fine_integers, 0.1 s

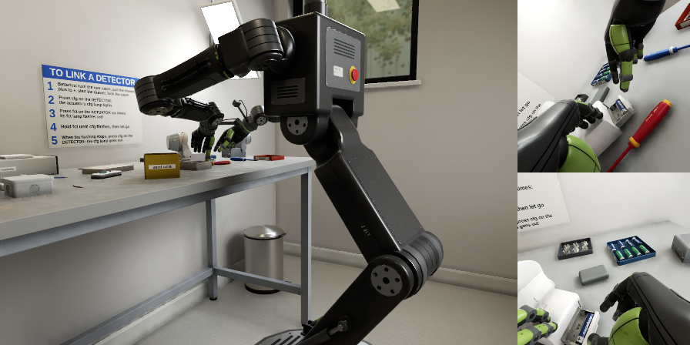R 575 -153 910, 26 62 -74, 92 -40 -1, 19, tips 15 23 124, 15 71 126, 7 43 75, -10 40 66, -22 39 59. L 535 -41 890, 32 -7 -95, -80 52 -30, 96, tips 15 12 123, 21 -106 123, 3 -109 124, -13 -107 122, -27 -103 103. Base. Camera -521 903 988, 63 -76 -12, -77 -64 -1
57460,-15264,91041,-21788,-14266,-8395,1896,1517,2294,12428,1495,7055,12566,666,4325,7457,-963,4041,6628,-2152,3912,5929,53542,-4091,88953,-13870,25222,-3170,9600,1500,1234,12296,2109,-10644,12349,316,-10928,12432,-1302,-10652,12188,-2740,-10289,10302,0,0,0

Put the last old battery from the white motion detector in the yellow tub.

58637,-12976,89837,-22487,-14222,-7673,1911,1501,2303,12439,1475,7078,12567,657,4311,7440,-964,4044,6638,-2075,3941,5999,53408,-3895,87714,-14000,25460,-2690,8996,1504,1229,12300,2109,-9944,12549,516,-9928,12732,-1297,-10649,12191,-2782,-10436,10179,0,6,4
